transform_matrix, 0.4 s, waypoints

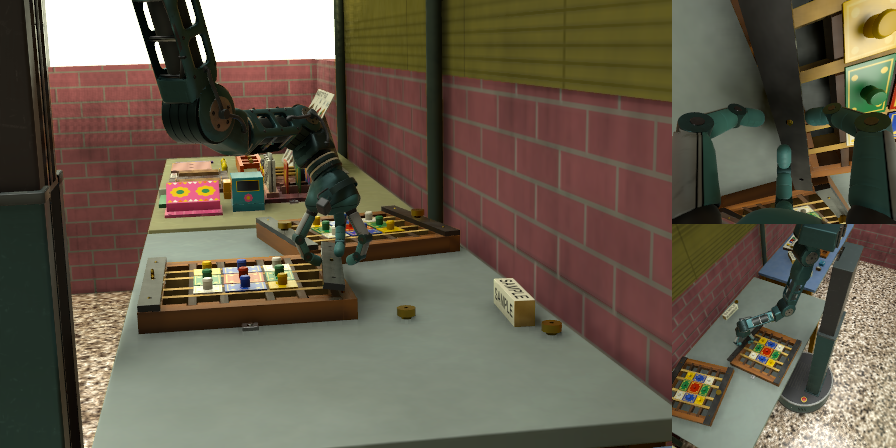R 377 226 58, 4 6 -100, -65 76 2, 50, tips 0 -33 141, 30 18 142, -28 16 141. Base. Camera 105 -1409 438, 16 97 -19, 98 -17 -3
matrix: -0.755 -0.655 0.039 0.377 -0.652 0.755 0.064 0.226 -0.072 0.023 -0.997 0.058; gripper: 0.050; thumb: 0.000 -0.033 0.141; index: 0.030 0.018 0.142; middle: -0.028 0.016 0.141
base: 0.000 0.000 0.000

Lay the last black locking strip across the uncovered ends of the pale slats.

matrix: -0.887 -0.461 0.017 0.381 -0.461 0.887 0.018 0.218 -0.024 0.008 -1.000 0.061; gripper: 0.059; thumb: 0.000 -0.036 0.142; index: 0.033 0.019 0.142; middle: -0.035 0.020 0.144
